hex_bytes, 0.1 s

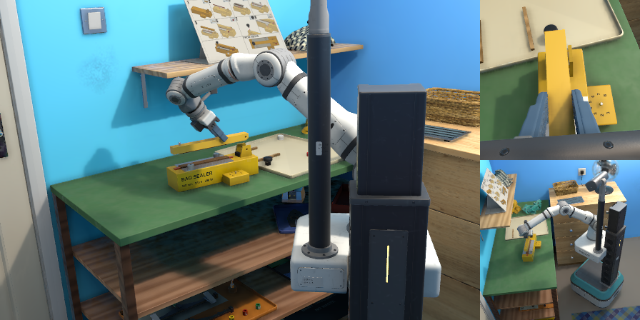R -87 476 1788, 54 78 32, 50 1 -87, 27. Base. Camera 624, -1 30 95, 100 5 0

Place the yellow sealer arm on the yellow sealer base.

7E87FB8057F9806809FF6800800800
